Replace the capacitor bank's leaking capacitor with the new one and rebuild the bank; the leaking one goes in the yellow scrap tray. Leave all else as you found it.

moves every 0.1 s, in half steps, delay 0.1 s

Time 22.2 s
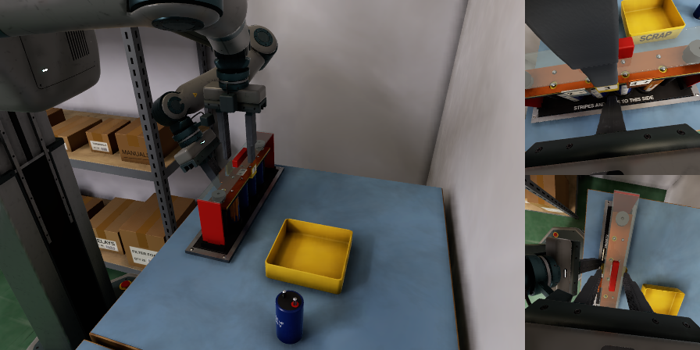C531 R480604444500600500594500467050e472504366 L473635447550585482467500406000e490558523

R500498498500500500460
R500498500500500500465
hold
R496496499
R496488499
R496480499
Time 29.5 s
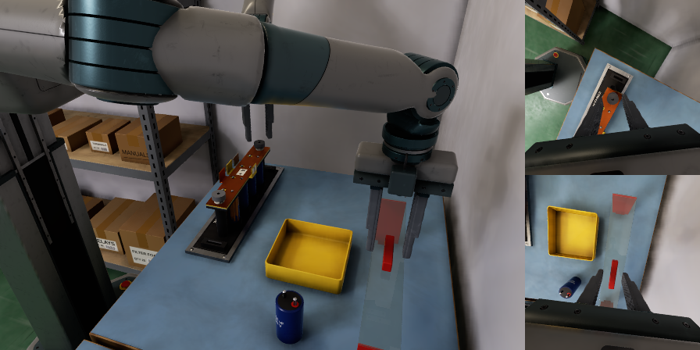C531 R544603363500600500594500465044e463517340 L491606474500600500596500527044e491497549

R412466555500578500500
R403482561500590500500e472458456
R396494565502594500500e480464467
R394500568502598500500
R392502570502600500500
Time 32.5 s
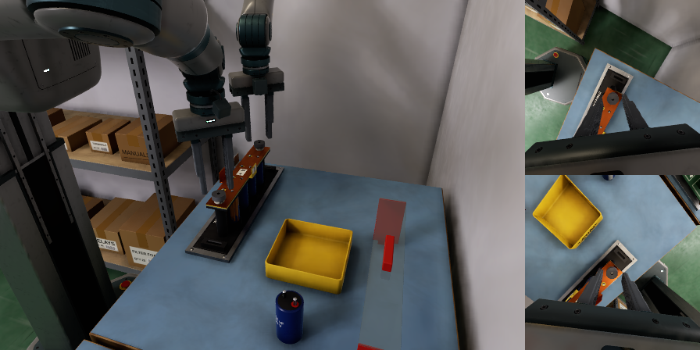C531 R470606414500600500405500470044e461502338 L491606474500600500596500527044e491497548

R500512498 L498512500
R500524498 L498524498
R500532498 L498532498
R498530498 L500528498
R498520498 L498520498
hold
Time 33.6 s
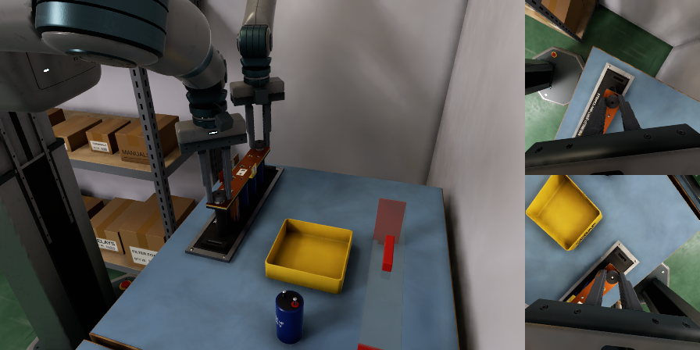C531 R470611413500600500405500470029e462507338 L491612474500600500596500527028e492501547

R498500500500494500500 L498498500500494500500
R498500500500454500500e502488502 L498498500500454500500
R498500500500408502500 L498498500500408500500
R498500500500372502500e504478513 L498498500500372500500
R496500499500356502500 L498498500500356500500
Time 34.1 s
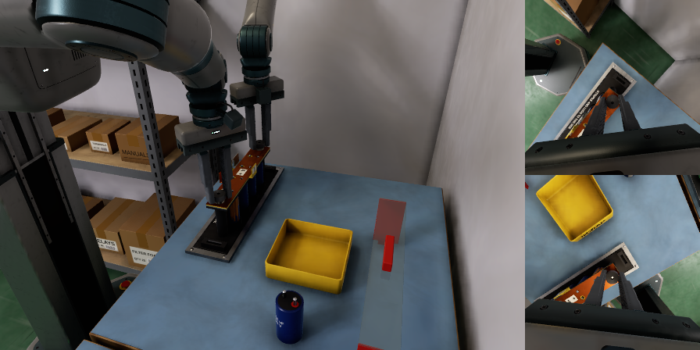C531 R470611414500600500424500436029e462504339 L491612474500600500578500562028e492503548

R496500499500352502500e504476513 L498498500500352500500e497524508
R496500497500352500500 L498498500500352500500
R496500497500352500500e504476515 L498498500500352500500e497520508
R496500497500352500500 L498498500500352500500
R497500495498350500500e504476515 L498498500500350500500
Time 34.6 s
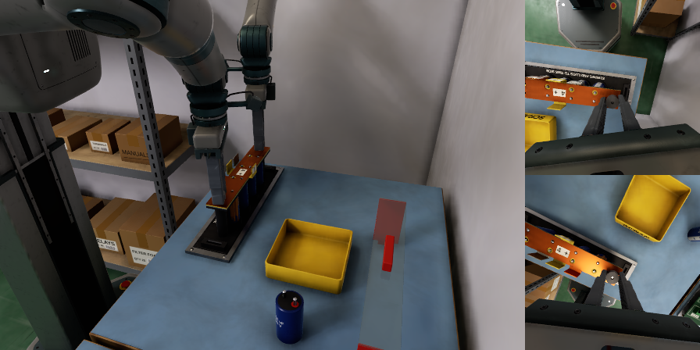C531 R470611414500600500518500402029e463499341 L491612474500600500485500599028e491507550

R497500495498350500500 L498498500500350500500
R497500495498352500500e504478515 L498498500500350500500e497520508
R497500495498352500500 L498498500500352500500
R497500494498352500500e502478512 L498498500500352500500
R497500494498352500500 L498498500500352500500
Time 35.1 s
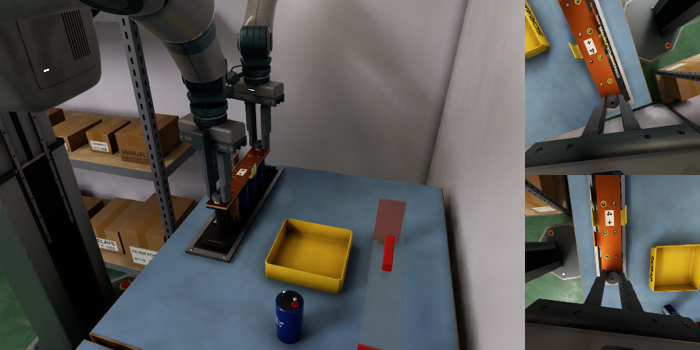C531 R470611414500600501595500468029e464495345 L491612474500600500406500535028e491512552

R499500494498352500500e502480512 L498498500500350500500e495520505
R499500494498352500500 L498498500500350500500
R499500494500350498500e502476516 L498498500500350500500
R499500494500350498500 L498498500500352500500
R501500494500350498500 L498498500500352500500e495522505
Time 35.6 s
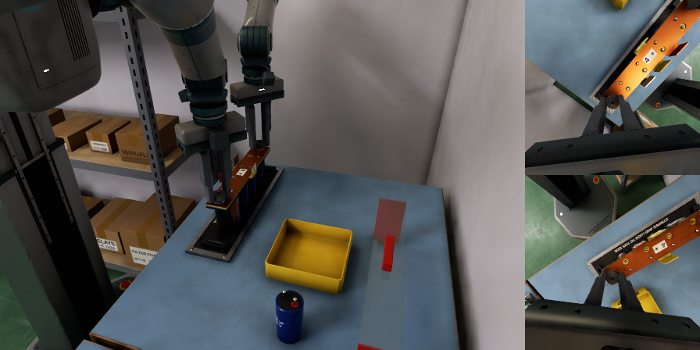C531 R470611414499600500574500568029e464490348 L491612474500600500424500435028e490516554

R501500494500352498500 L498498500500352500500
R501500494500352498500 L498498500500352500500e495522503
R503500494500352498500 L498498500500350500500
R503500496500352498500 L498498500500350500500e498518502
R503500496500352498500 L498498500500350500500
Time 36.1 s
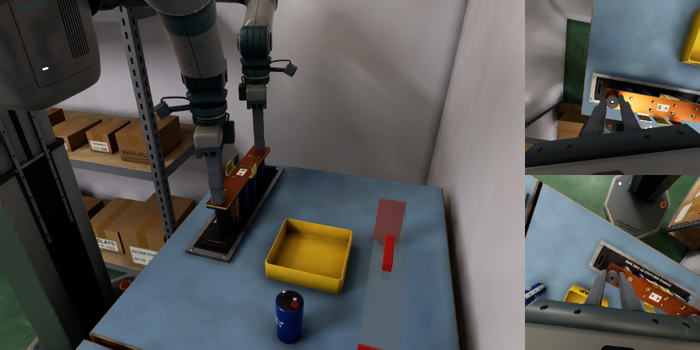C531 R469611414499600500477500597029e465487351 L491611474500600500520500402028e489521556

R503500496500352498500e500486514 L498498500500352500500
R502500498500358498500 L498498500500360500500
R500500498500398500500 L498498500500398500500
R500500498502444500500
hold
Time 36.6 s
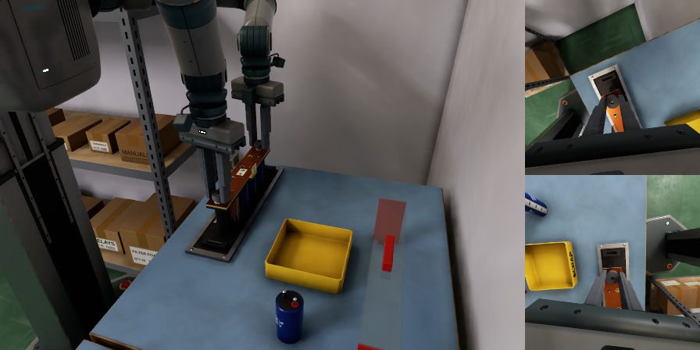C531 R470611413500600500412500547029e465484353 L491611474500600500587500450028e488524556

hold
hold
R500500500500500500500
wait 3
R500500500500502500512 L498498500500500500512
hold
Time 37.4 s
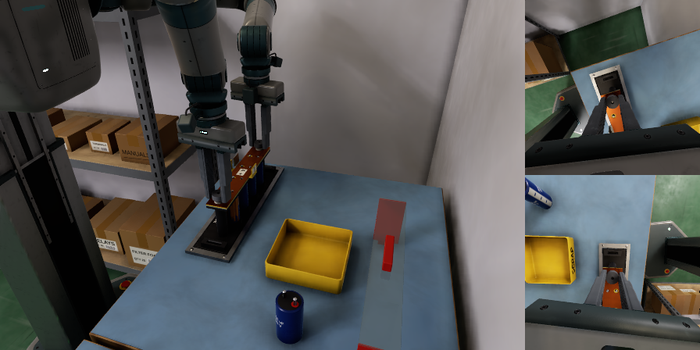C531 R470611413500600500410500544029e465484353 L491611474500600500588500452028e488525556

hold
hold
R496498497500522500500e498528473 L496498497500522500500
R496498497500562500500e495564447 L496498497500562500500
R496498497500602500500e490602422 L496498497500602500500
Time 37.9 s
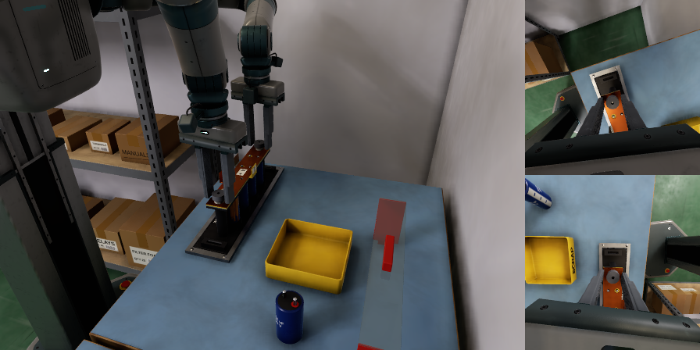C531 R470611414500600500413500550041e464488350 L491611474500600500585500447040e488524557

R498498498500630498500e485620415 L498498498500630500500
R498500498500642498500 L498498498500642500500
R498500498500648498500 L498498500500646500500e508474489
R498498500500648498500 L496498499500648500500
R498498500500648500500 L498498500500648500500
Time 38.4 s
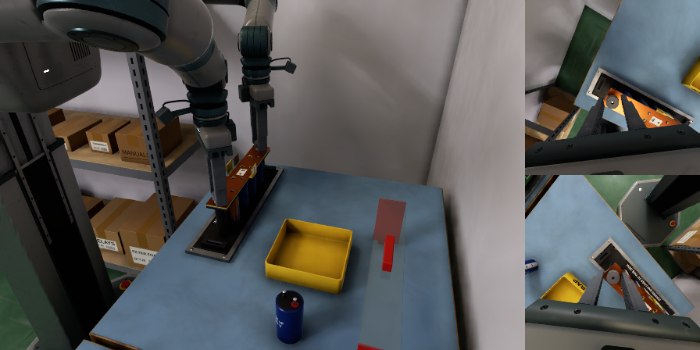C531 R470611413500600500488500599041e462506338 L491612474500600500509500400040e489519555

R498498500500648500500 L498498500500648498500
R498500498500648500500e494528487 L498498498500648498500e506480489
R498500498500648498500 L498498498500648498500
R498500500500648498500 L498498500502648500500
R496500499500648498500e494530487 L498498500502648500500e508478489
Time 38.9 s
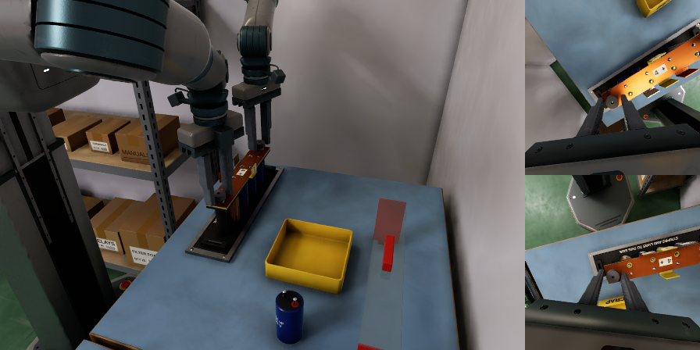C531 R470611413500600500574500567041e461510336 L491612474500600500424500435040e490516554

R498498500500648500500 L498498500500648500500
R498498498500648500500e493524489 L498498500500648500500e504474488
R498498500500648500500 L498498500500648500500
R498498500500648498500 L496498497500648500500
R498498500500648498500e493530491 L496498497500648500500e506480487
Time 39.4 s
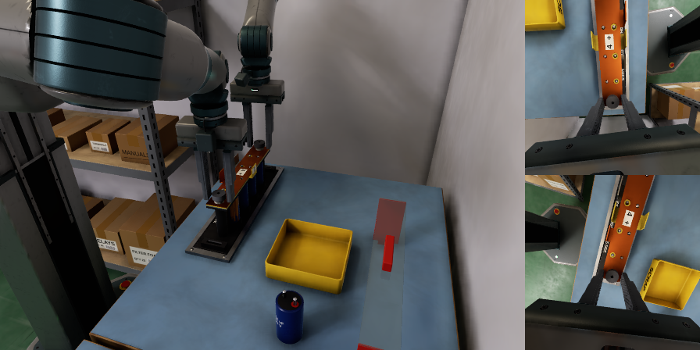C531 R470611413499600500595500468041e460516334 L491612474500600500406500534040e490512553

R498498500500648498500 L496498499500648500500
R496500499500648500500e493528491 L498498500500648498500
R496500499500648500500 L498498500500648498500
R498498500500648500500 L498498500500648500500e506474487
R498498500500648500500 L498498500500648500500
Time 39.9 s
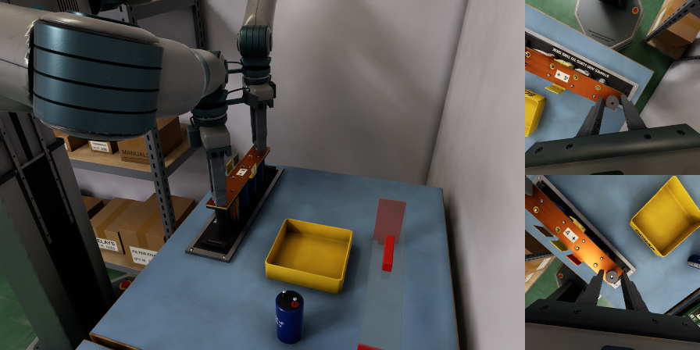C531 R470611414500600500519500402041e458522332 L491612474500600500484500599040e491508551

R498498500500646498500 L498496498500648500500
R498500498500644500500e491534493 L498498500500644500500
R498500500500630500500 L498498500500628500500
R498498500500604500500 L498498500500604500500e504482488
R498498500500570500460 L498498500500572500460
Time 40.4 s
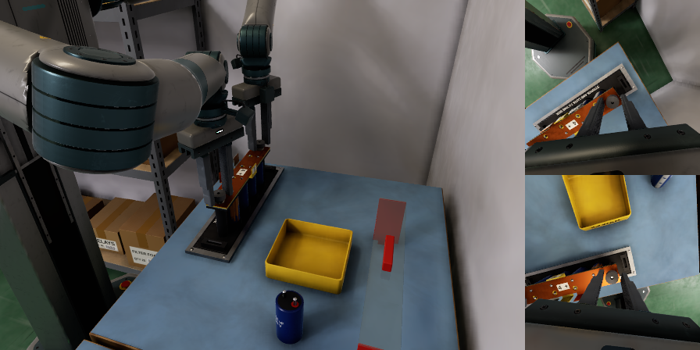C531 R470611413500600500421500439041e456530331 L491612474500600500581500559040e492503548

R496498499498538500500
L498498500500516500500
hold
R498500498500476500500 L498498500500476500500
R498500498500432500500 L498498500500430500500
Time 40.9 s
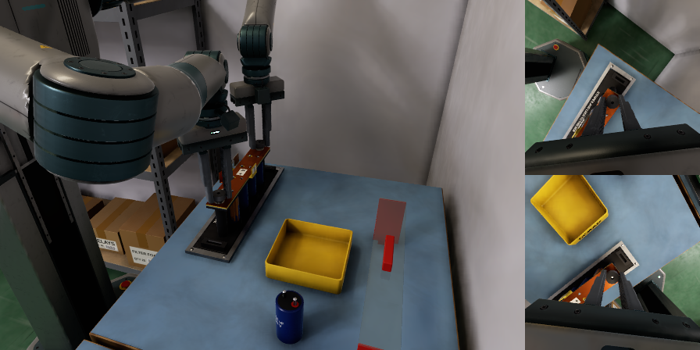C531 R470611414500600500409500459029e456531331 L491612474500600500593500538029e492501547

R498498498500390500500e508472503 L498498500500390500500
R498498498500366500500 L498498500500366500500
R496498497500356500500 L498498500500358500500e497522508
R496498497500354500500e509464507 L498498500500356500500
R496498497500352500500 L498498500500354500500
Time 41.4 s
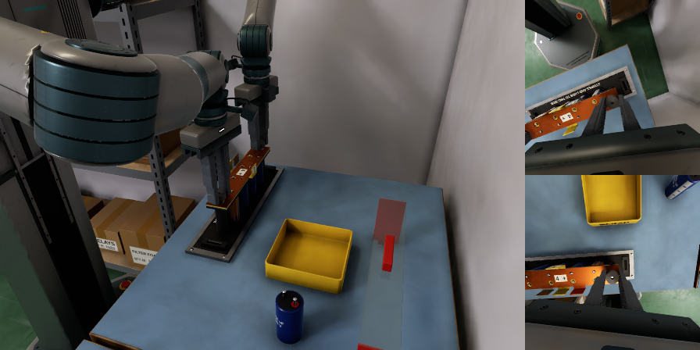C531 R470611414500600500465500406029e458525332 L491611474500600500537500593029e492505550

R496498497500352500500 L498498500500354500500
R496498497500352500500e506468503 L498498500500354500500
R497498495500354500500 L498498500500354500500
R497498495500354500500 L498498500500354500500e497522510
R497498495500352500500 L498498500500354500500
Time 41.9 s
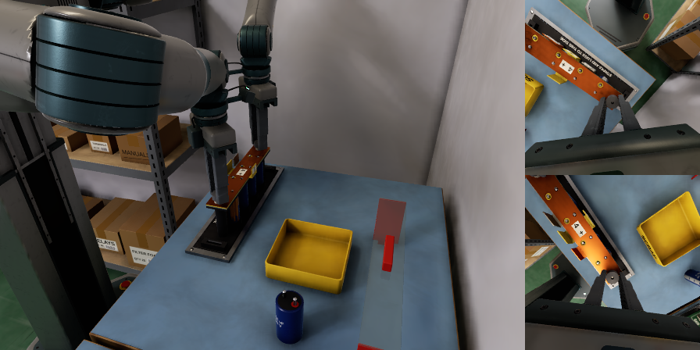C531 R470611414500600500555500416029e459520333 L491611474500600500447500585029e491509551

R497498495500352500500e505470507 L498498500500356500500
R497498494500352500500 L498498500500356500500e497520506
R497498494500354500500 L498498500500354500500
R499498494500354500500e505466509 L498498500500354500500
R499498494500352500500 L498498500500354500500
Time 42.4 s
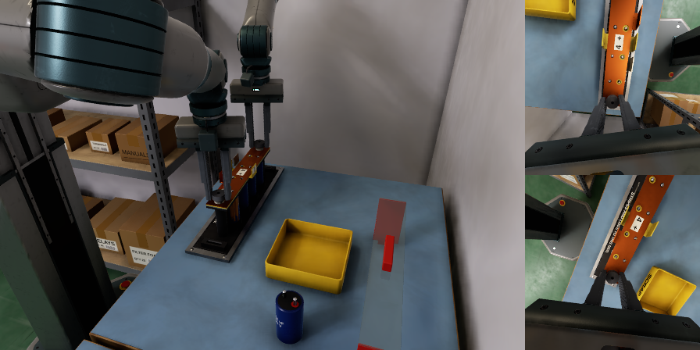C531 R470611414500600500600500505029e460514335 L491611474500600500400500498029e490513553

R499498494498352500500 L498498500500354500500e497518504
R499498494498352500500 L498498500500354500500
R501498494498354500500e505472509 L498498500500354500500
R501498494498354498500 L498498500500354500500
R501498496500352498500 L498498500500354500500
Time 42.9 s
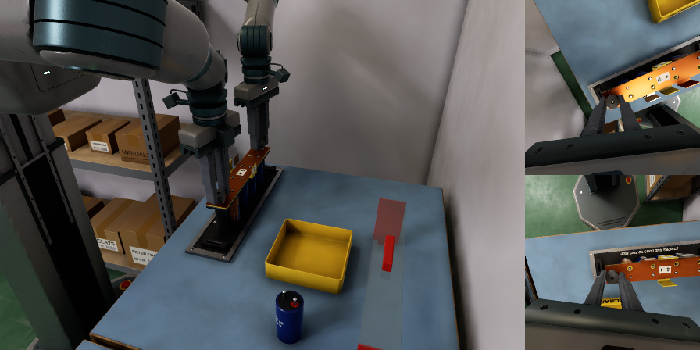C531 R470611414499600500547500588029e461509337 L491611474500600500451500413029e490517554

R501498496500352498500e504472513 L498498500500354500500
R501498496500352498500 L498498500500356500500
R501498496500354498500 L498498500500356500500
R501498496500354498500 L498498500500354500500e495522505
R500498498500378498500 L498498500500378500500
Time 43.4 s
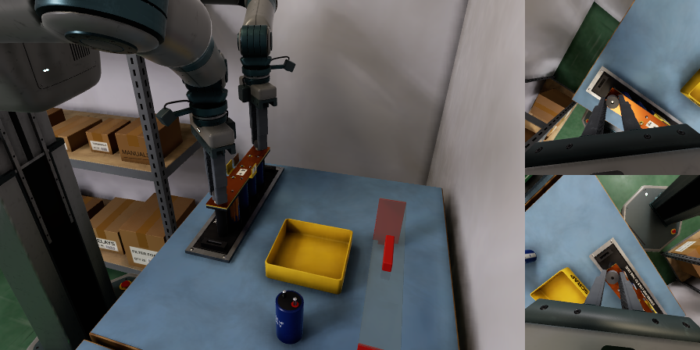C531 R470611414499600500447500585029e462503339 L491611474500600500550500414029e488522556

R500498498500422498500 L498498500500422500500
R500498498500462498500
hold
hold
hold
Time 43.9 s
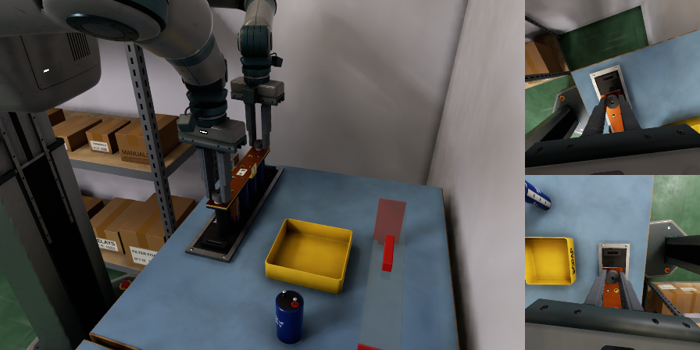C531 R470611414500600500411500545029e463501340 L491611474500600500588500453029e488524556

R500498498500500500511 L498498500500502500511
hold
hold
hold
R496500499500506498500 L496498497500508500500
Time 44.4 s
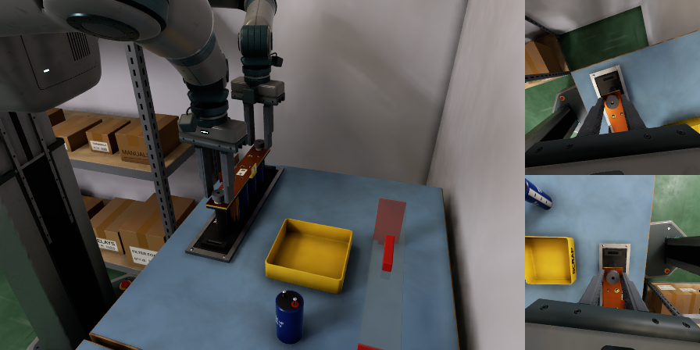C531 R470611413499600500411500545040e463501340 L491611474500600500588500452040e488524557

R496500499500542498500e500506500 L496498497500542500500
R496500499500584498500 L496498497500582500500e505488495
R498498500500618500500e493548477 L498498500500618500500
R498498500500636500500 L498498500500636498500
R498500498500644500500 L498498498500644498500e507476491
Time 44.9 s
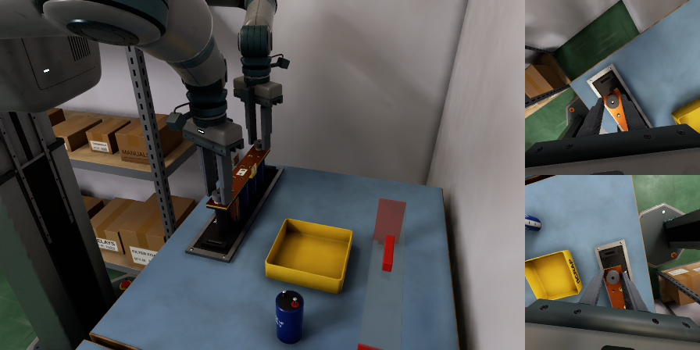C531 R470611414500600500440500580040e462506338 L491611474500600500557500418040e488522556

R498498498500648500500 L496498497500648500500
R498498498500648498500 L498498498500648500500
R496498499500648498500 L498498500500648500500e505480491
R496500499500648498500 L498498500500648500500
R496500499502648500500e493530491 L498496500500648500500
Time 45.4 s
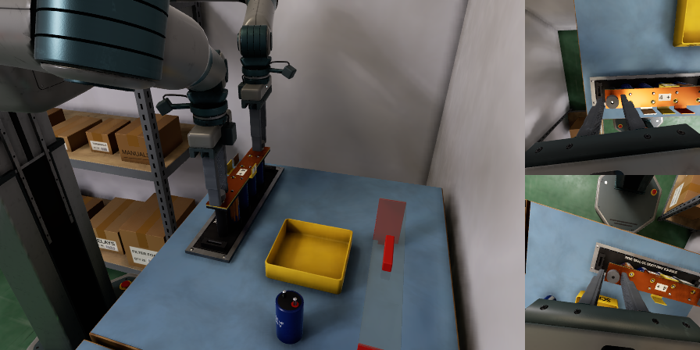C531 R470611414500600500540500592040e461513335 L491611474500600500457500410040e489517555

R498500500502648500500 L498498500500648498500e508476485
R498498498500648500500 L498498500500648498500
R498498500500648500500e493528489 L498498498500648498500
R498496500500648500500 L498496500502648500500
R498498500500648498500 L496498499502648500500
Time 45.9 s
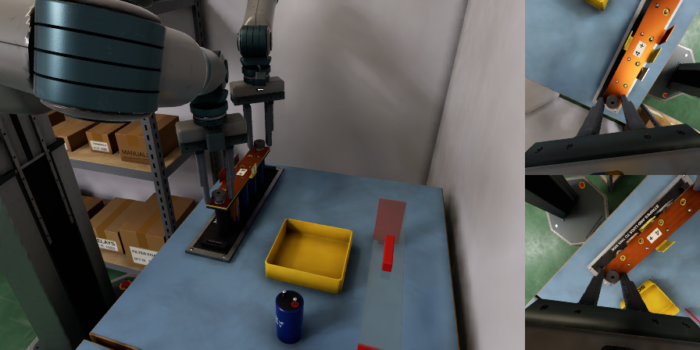C531 R470611413500600500599500510040e459519333 L491611474500600500400500493040e490512553

R498500500500648498500e493532493 L498498500500648500500
R498500498500648498500 L498498500500648500500
R498500500500648500500 L498498500500648500500e506476487
R498498500500648500500 L496498499500648500500
R498498500500648500500e493532495 L498498498500648498500
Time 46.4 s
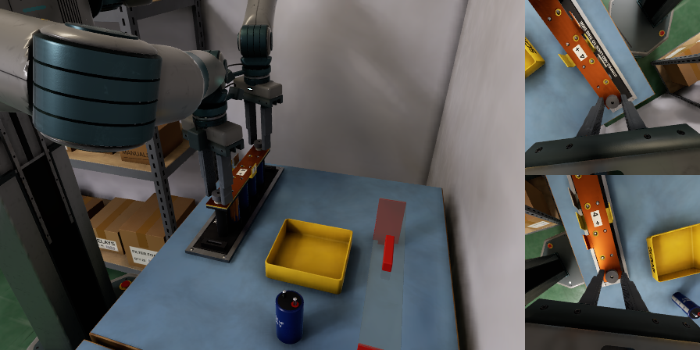C531 R470611413500600500566500425040e458525332 L491611474500600500436500577040e491510552

R498498500500648500500 L498500500500648500500
R496500499500648500500 L498498500500648500500e504482488
R498498500500648500500 L498496500500648500500
R496500497500646500500e490532497 L498496498500646500500e506476485
R498498498500640500500 L496498499500640500500
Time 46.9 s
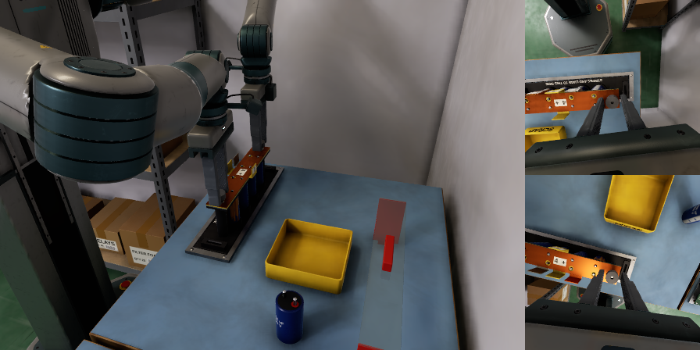C531 R470611414500600500457500410040e456533330 L491611474500600500546500589040e492504549

R498498498498616500500 L498498500500616500500
R498500500498588500460 L496500499500588500460
R498498500500554500500 L498498500500554500500
hold
hold
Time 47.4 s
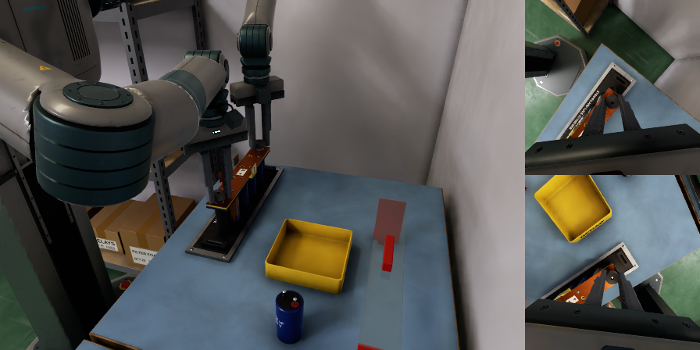C531 R470611413500600500410500456028e455537330 L491611474500600500591500541028e492502548

R496498499500494500500 L498498500500494500500
R496498501500454500500e506484503 L498498500500454500500e500502498
R496498501500408500500 L498498500500408500500
R496498499500374500500 L498498500500376500500
R496498499500360500500e510466503 L498498500500360500500
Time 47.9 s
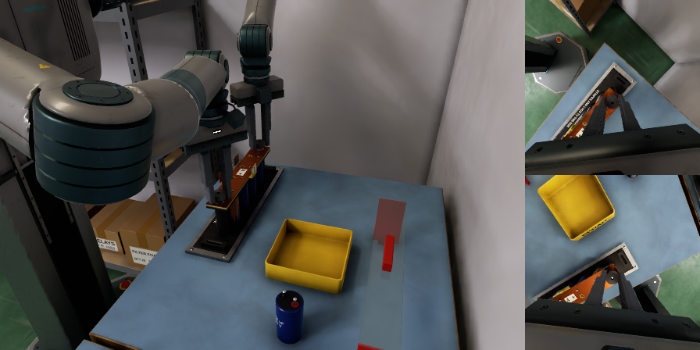C531 R470611413500600500424500435028e455534331 L491611474500600500577500563028e492503549

R496498499500354500500 L498498500500356500500
R494498499500354500500 L498498500500354500500e497520508
R494498497500352500500e508464501 L498498500500354500500
R494498497500352500500 L498498500500354500500
R494498497500352500500 L498498500500354500500
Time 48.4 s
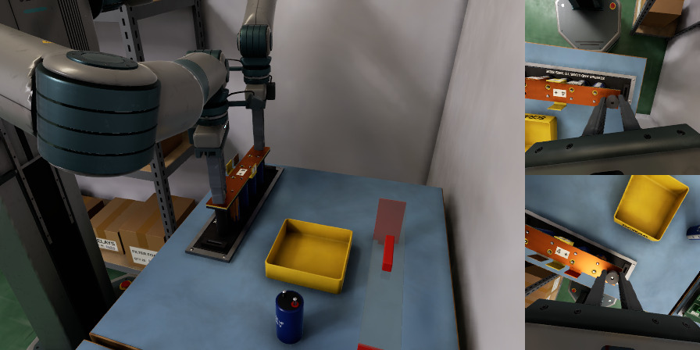C531 R470611414500600500516500401028e458527332 L491611474500600500486500599028e491507550

R495498495500354500500e506466503 L498498500500356500500
R495498495500354500500 L498498500500356500500
R495498493500352500500 L498498500500354500500
R497498494498352500500e506468503 L498498500500354500500e499524508
R497498494498352500500 L498498500500354500500
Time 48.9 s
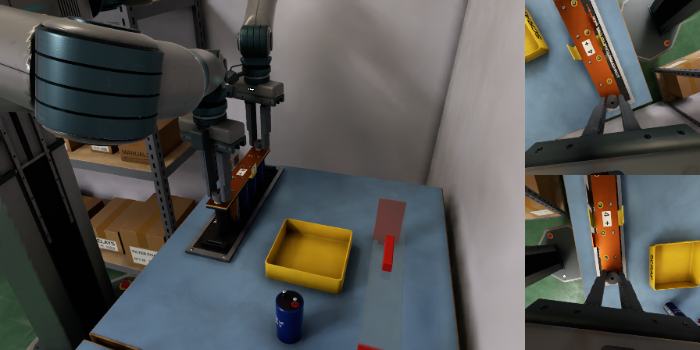C531 R470611414500600501589500454028e459522332 L491611474500600500412500548028e491511552

R497498492498354500500 L498498500500354500500
R499498492498354500500e507464509 L498498500500354500500e497516504
R499498492498354500500 L498498500500354500500
R501498492498352500500 L498498500500354500500
R501498492498352498500 L498498500500354500500
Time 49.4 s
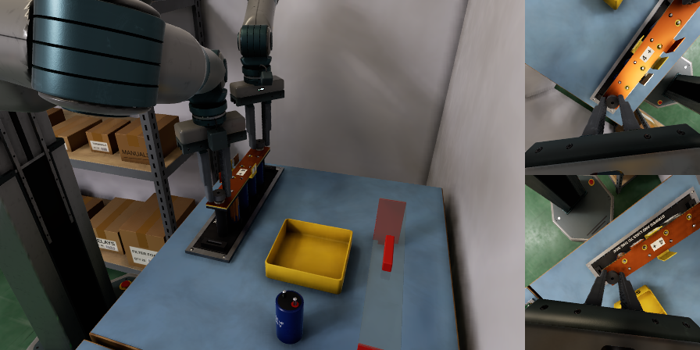C531 R470611414500600501584500554028e460516334 L491611474500600500414500448028e490515554

R501498494498354498500e506468513 L498498500500354500500e495524505
R501498496498354498500 L498498500500356500500
R501498496498354498500 L498498500500356500500
R501498496500352498500 L498498500500354500500e498516500
R501498496500352498500 L498498500500354500500
